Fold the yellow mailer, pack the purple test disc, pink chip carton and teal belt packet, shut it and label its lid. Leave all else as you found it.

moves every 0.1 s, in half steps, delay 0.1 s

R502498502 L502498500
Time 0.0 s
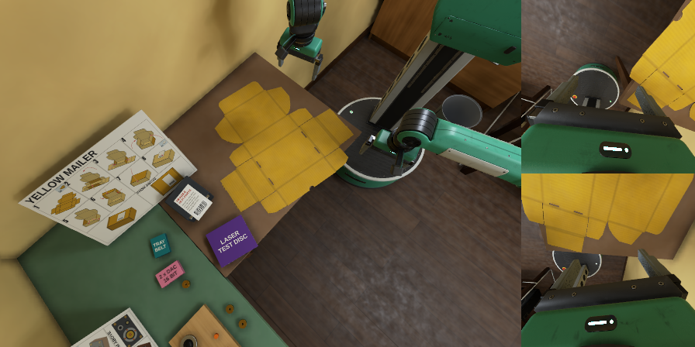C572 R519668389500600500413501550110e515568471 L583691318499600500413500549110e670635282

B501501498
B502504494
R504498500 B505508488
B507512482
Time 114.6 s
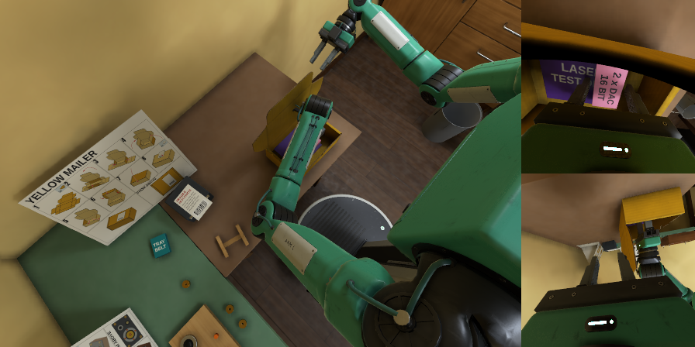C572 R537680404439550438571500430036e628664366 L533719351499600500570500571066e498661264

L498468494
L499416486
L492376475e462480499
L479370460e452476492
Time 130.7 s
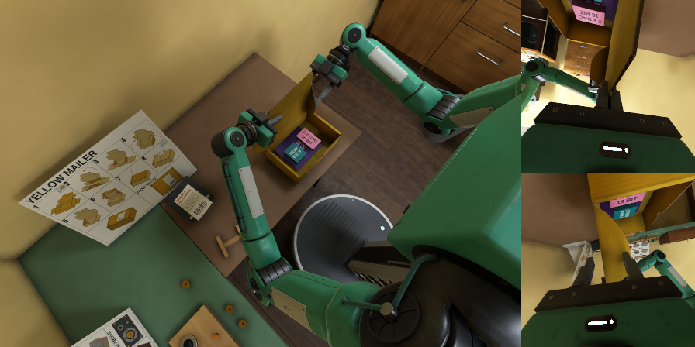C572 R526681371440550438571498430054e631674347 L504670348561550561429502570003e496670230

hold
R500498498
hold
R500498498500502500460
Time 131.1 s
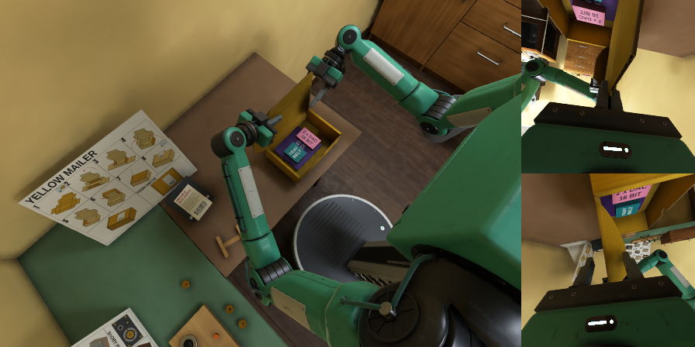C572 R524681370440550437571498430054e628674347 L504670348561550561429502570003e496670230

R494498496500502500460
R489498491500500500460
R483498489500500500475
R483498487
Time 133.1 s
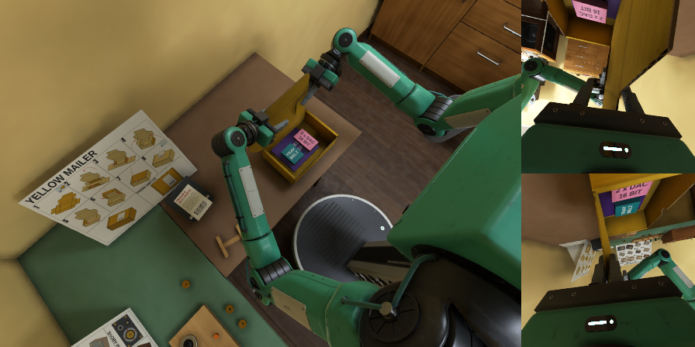C572 R520681367440550438571498430007e626674346 L504670348561550561429502570054e497671230

L440454443
L421444434
L403456451
L391484486
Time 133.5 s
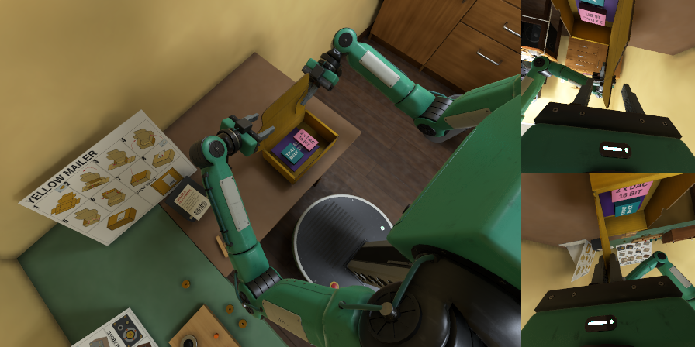C572 R520681367440550438571498430007e626674346 L490660337561550561428502570054e490667224

L405528515
L436568523
L475594518
L501596508
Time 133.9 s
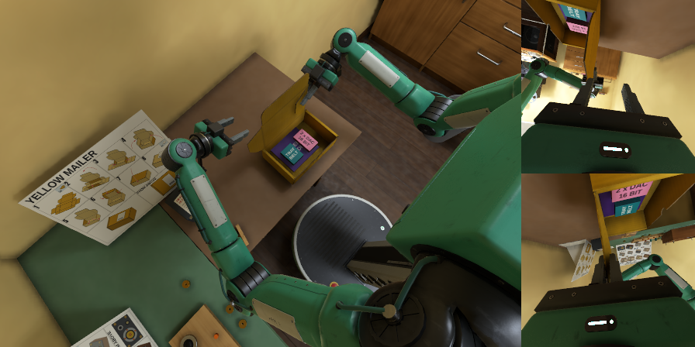C572 R520681367440550437571497430007e626674346 L473668340562550561429502570054e483663226

L533576484
L568540453
L584514446
R502498498 L577502468
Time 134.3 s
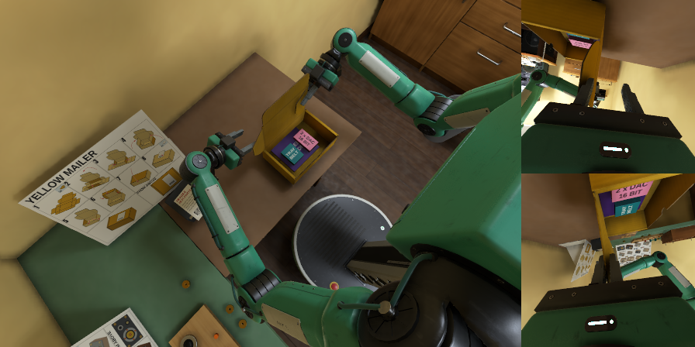C572 R520681367441550437572498431008e626674346 L482681335561550561428502570053e490667221

L564500497
R498498504500506502500 L555500514
L549500522
L540498527
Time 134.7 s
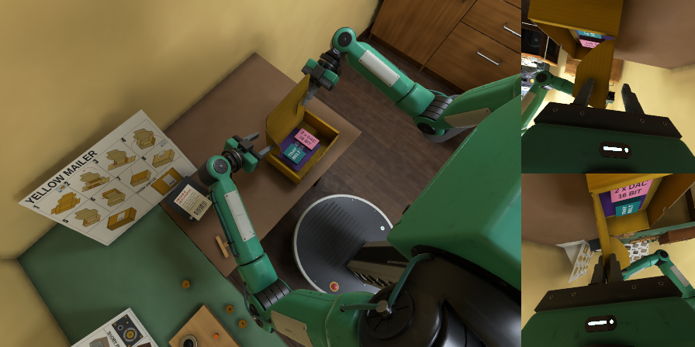C572 R521681367441550437572498431008e626674347 L494682334561550561429502570054e496670216

L530496532
L523496538
L516498531
hold
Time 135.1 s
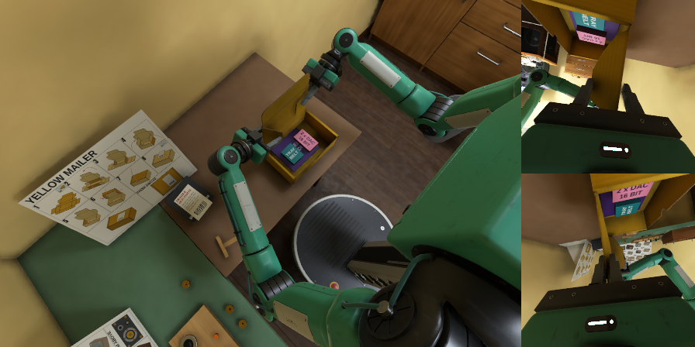C572 R521681367440550438571498430007e626674346 L499681341561550561429502570054e498672221

hold
L500498498
hold
L502498502500500500460
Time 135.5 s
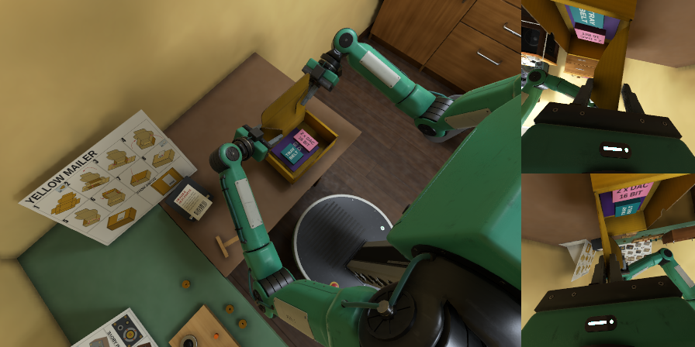C572 R520681367439550438571498430007e626674345 L500682342561550561429502570055e498672223

L505498508500500500460
L509498513500500500460
L509498511500500500490
L508498507500500500493
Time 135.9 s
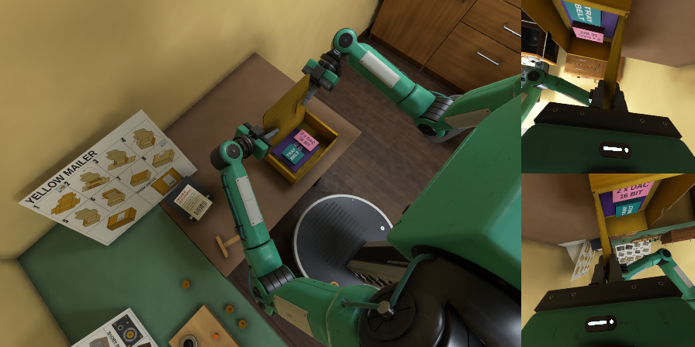C572 R521681367440550437572498430007e626674346 L500682344562550561429502570015e498672225

L504498502500500500491
L502498498502500500483
hold
L502498498500498500500
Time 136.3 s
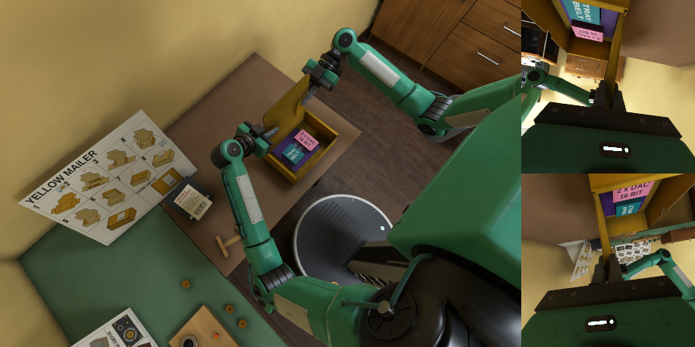C572 R521681367440550437572499431007e626674346 L501681345562550561429502571010e498672225

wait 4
R500498500500504500540
R500498500500504500540
R500498498500502500540
R500498498500502500540
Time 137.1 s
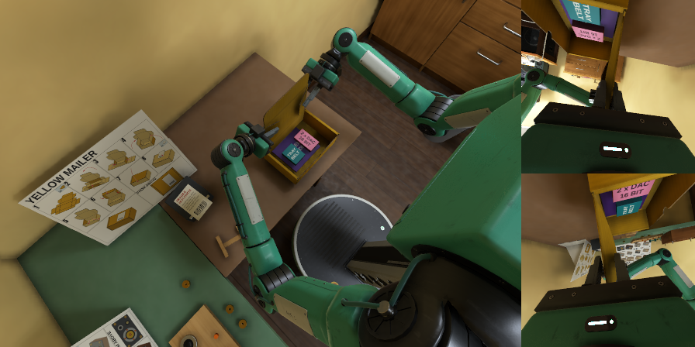C572 R520681367440550438571498430034e626674346 L501681345562550561429502570009e499672225

R500498498500502500537
hold
R502498498500500500500
hold
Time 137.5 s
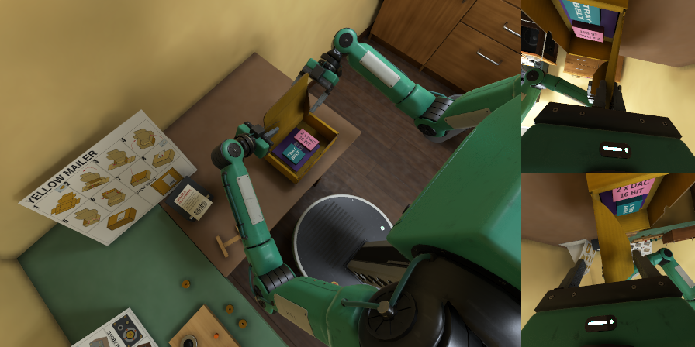C572 R520681367439550438571498429090e626674345 L501681345561550561429502570009e499672225

hold
hold
R511498493
R529494482
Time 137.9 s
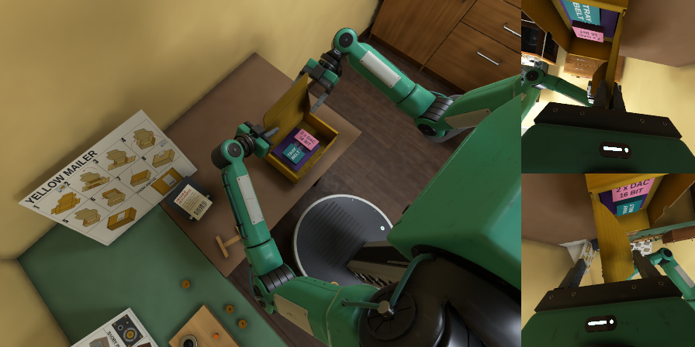C572 R521681367440550438571498430090e626674346 L501681345561550561429502570009e499672225

R547484491
R559468520
R562454555502500498500e523486536
R561446577504500496500e520476558
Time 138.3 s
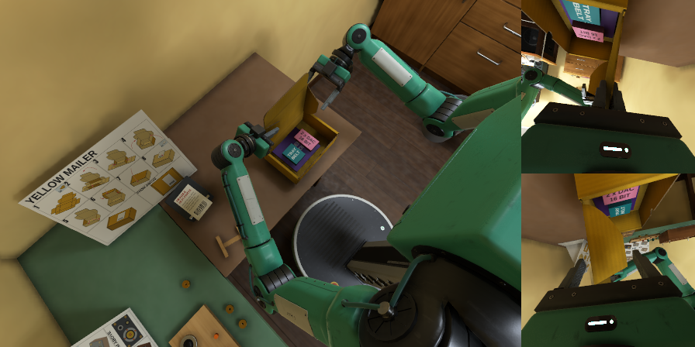C572 R530676369439550438571498429090e633674345 L501681345561550561429502570009e499672225

R535444593511498489500e517452600
R490448602522498478500e481432625
R452452607530498468500e449412641
R430458603535500464500e424404631 L500500498
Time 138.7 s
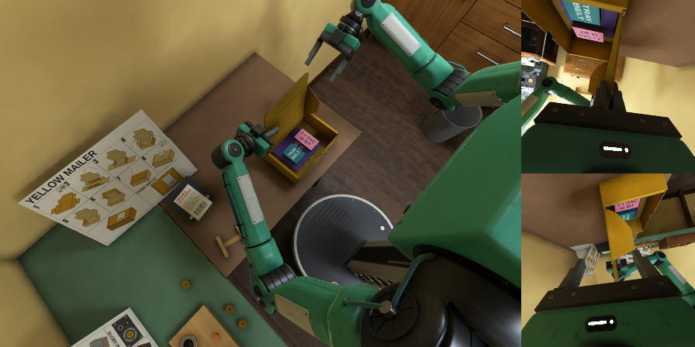C572 R533666389446563444571498430090e635666363 L501681345561550561429502570009e499672225

R424460575539500463500e412408604
R418464520541500461500e408416577
R414468466543500459500e409418561
R413472429545500457500e400408553
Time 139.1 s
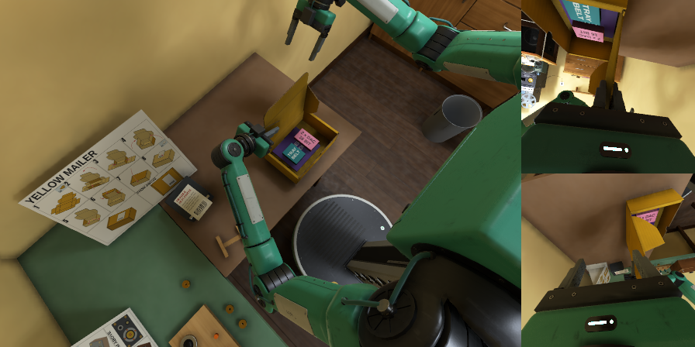C572 R517659400468588464571497430090e618647385 L501681345562550561429502570009e499672225

R417476408541498461500e387408536
R421480396537498465500e380414517
R435484397528500472500e388432498
R451488404519500481500e409446489
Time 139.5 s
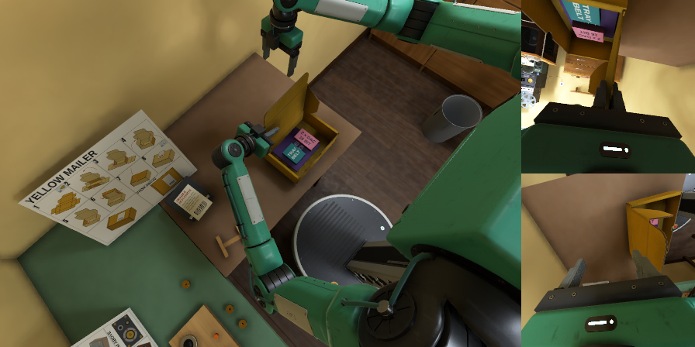C572 R500654381494599492571498430090e596629393 L501681345561550561429502570009e499672225

R488498415511500489500e452470492
R532508422e500502500
R555520436e528524502
R552530454
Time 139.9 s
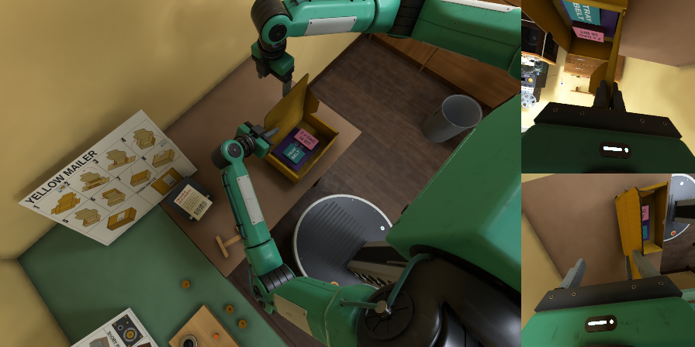C572 R500654364501600499571499429089e585622392 L501682345562550561429502570009e499672225

R539544465
R530556470
R526558472502500504500 L500498498504498504500
R528548470507500509500 L509498491513498513500
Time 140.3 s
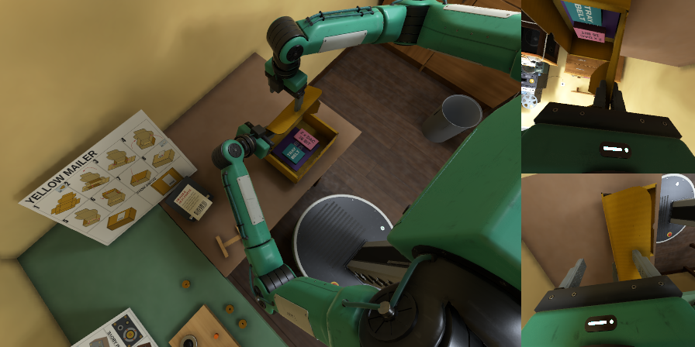C572 R508663357502600499571498429089e591628391 L501682344562550561429501571009e499672225

R533540466511498511500 L519500481522498522500
R537540463513498513500 L526504476530498530500
R537546463513500515500 L528508472536498535500
R537548465513500515500e541542483 L530512470537500537500
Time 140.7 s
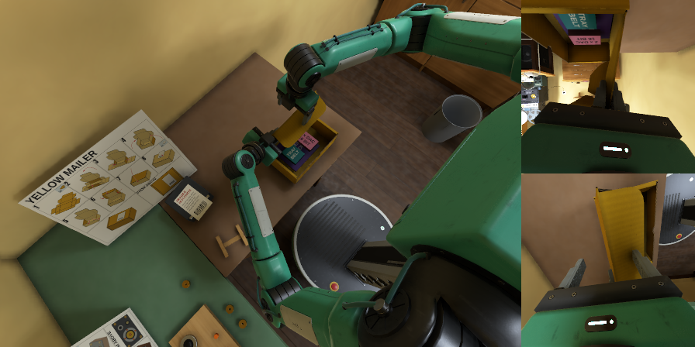C572 R514671350494600506571509430090e597634390 L505683341552549570431476568009e503674217

R535548466515500515500e539540483 L532518468539500539500
R535548466517500515500e537534485 L532522468541500539500
R530548470517500517500e540540479 L530526470541500539500
R528552474517500517500e547558461 L528530474539502539500
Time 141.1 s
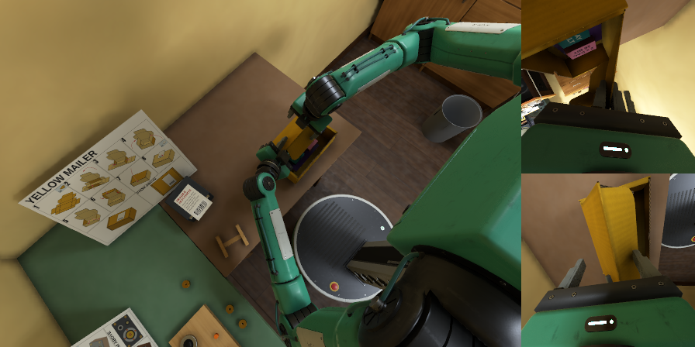C572 R521680343484597516569523432090e605641387 L511687335538540583443439555009e515675202

R524554478515500517500e552566450 L526532478537502539500
R517552483515502515500e550560450 L521532482535502537500e537496465
R513548489513502513500e544550453 L517532485532502532500
R509542493511500511500e539542457 L513528489528502526500
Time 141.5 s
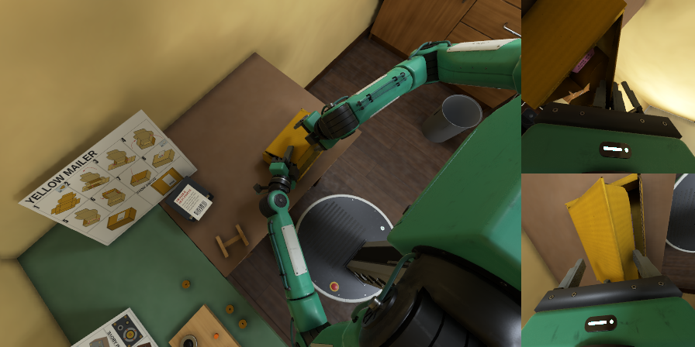C572 R526691339474593526566537435090e615653379 L515693331529526592464414536009e524675191

R506522494e526530468 L511522491522500522500
R509494491498500498500 L508516495515500515500
R509466491485502485500 L506512494511502511500
R506448494470502470500 L506510496510504507500
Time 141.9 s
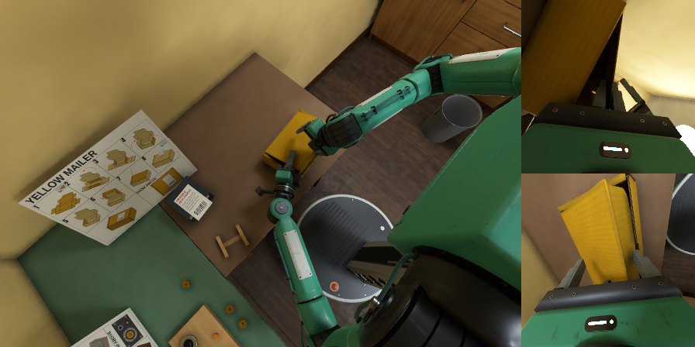C572 R528694337473592527566538435090e620660372 L516698329526517595477405523009e531675189

R496460506463500463500e451486506 L504508498506502504500
R478498520466498467500e455486507
R472526528478500478500
R478530524487500487500
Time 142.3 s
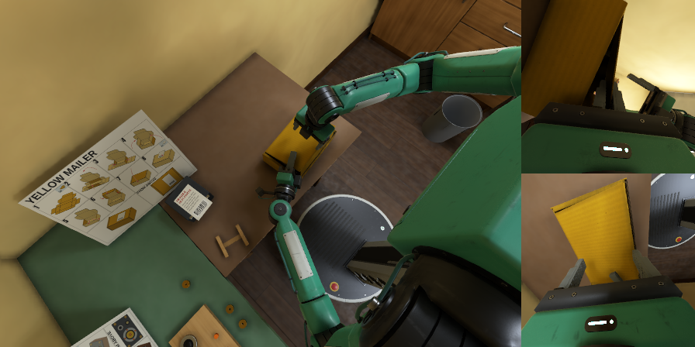C572 R525690340495600504571507430090e612658373 L517699329526514595480404520009e533675190

R487518515492500493500 L500500500500500500500
hold
R500500500
hold
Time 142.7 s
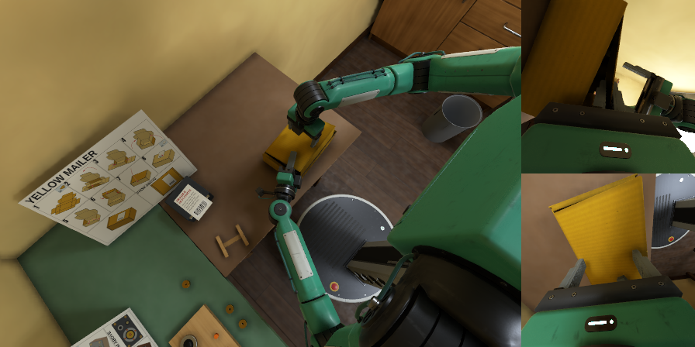C572 R522694343500600500571500430090e609657372 L517699329526514595480404520009e533675190

hold
R498502502500488500500 L500500500500500500510
R494504504500478500500 L500500500500500500505
R496502504500482500500
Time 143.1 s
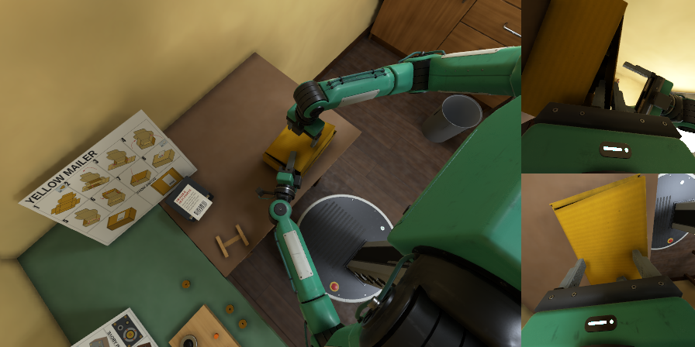C572 R522694343500600500575500433090e609657373 L517699329526514595481404520018e533675190

L500496494
L493490463
R502500500 L479486428500502502500
L465484407497508514500
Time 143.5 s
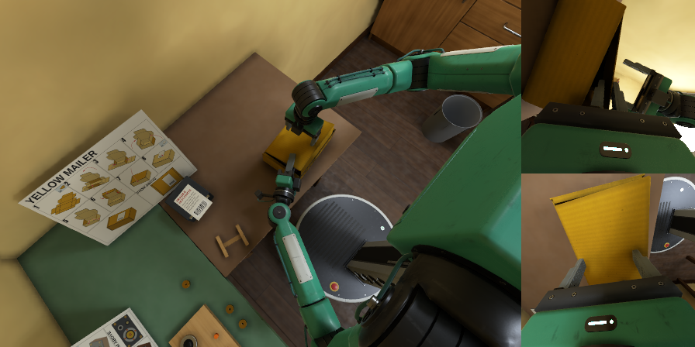C572 R521694343500600499578499438090e608656374 L516698324526514595481404520014e533675188

R500504498 L454484410492514529500
R502520496 L445488428486524549500
R504536494 L440492447483530563500
R506538496 L435494457481536573500
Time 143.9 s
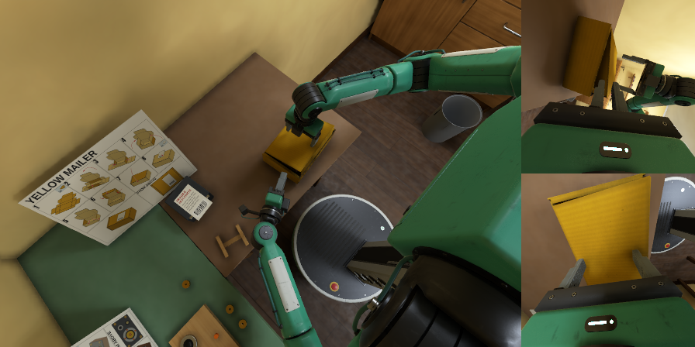C572 R521697343500600500578500438090e609657373 L506696307533529590509404528014e523666173

R504530498 L437496459478536575500
R504526498 L437494459476536578500
R504522498e502500500 L439494461476536576500
R504514498 L435492461478536577500
